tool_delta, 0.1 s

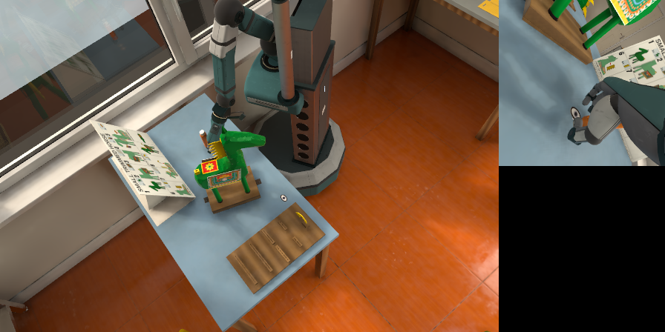R -351 1380 845, -25 97 6, -42 -5 -91, 19, tips 17 24 106, 17 71 107, 6 44 74. Base. Camera 2108, -13 88 47, 99 14 0

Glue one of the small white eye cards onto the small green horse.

R500499509501501502501t501500500i500500500m500500499 B500500500
